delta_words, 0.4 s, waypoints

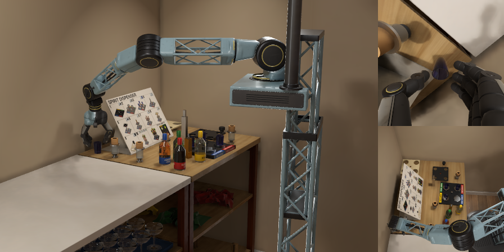R -457 758 2735, -2 96 27, -100 0 -8, 53, tips 0 -39 176, 30 38 178, 0 37 178, -30 37 178. Base. Camera 827, 0 24 97, 100 -1 0

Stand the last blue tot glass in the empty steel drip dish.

R right 1 down 16 tipaway 0 open 1t500499500i500499500m500500500r500500500 B500500500
